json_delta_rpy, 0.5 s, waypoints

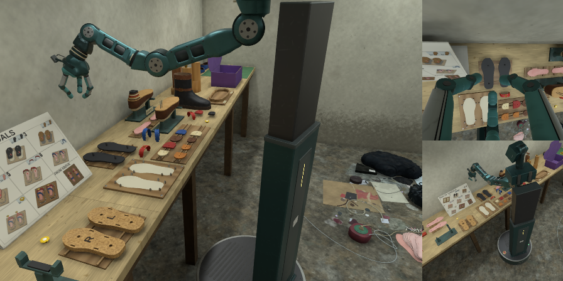R 652 327 1122, 29 -8 -95, -16 -99 3, 36, tips 0 -32 152, 20 12 152, -20 12 152. Base. Camera -455 921 1465, 54 -72 -44, -80 -60 0

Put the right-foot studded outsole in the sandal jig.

{"arm": {"position": {"x": -49.4, "y": -41.5, "z": -132.6}, "rotation": {"roll": 5.2, "pitch": 11.5, "yaw": -20.9}, "grip": 0.11, "thumb": {"thumb_x": 0.0, "thumb_y": 14.2, "thumb_z": -2.8}, "index": {"index_x": -10.0, "index_y": -6.3, "index_z": -4.1}, "middle": {"middle_x": 9.9, "middle_y": -6.3, "middle_z": -4.2}}}
